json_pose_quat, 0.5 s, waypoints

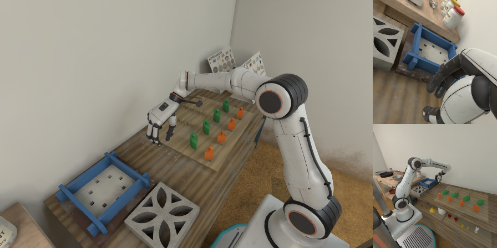R 657 58 147, 0 9 -100, 18 98 9, 28, tips 21 42 177, 33 91 178, 9 91 178, -14 57 94, -30 55 85. Base. Camera 165 440 736, 52 -58 -63, -74 -67 1
{"arm": {"position": [0.657, 0.058, 0.147], "rotation": [0.002, -0.090, -0.995, -0.045], "gripper": 0.028, "thumb": [0.021, 0.042, 0.177], "index": [0.033, 0.091, 0.178], "middle": [0.009, 0.091, 0.178], "ring": [-0.014, 0.057, 0.094], "little": [-0.030, 0.055, 0.085]}, "base": [0.000, 0.000, 0.000]}

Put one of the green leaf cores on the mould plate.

{"arm": {"position": [0.610, -0.097, 0.137], "rotation": [-0.010, -0.182, -0.983, -0.033], "middle": [0.009, 0.092, 0.178], "ring": [-0.014, 0.057, 0.093], "little": [-0.030, 0.056, 0.084]}}
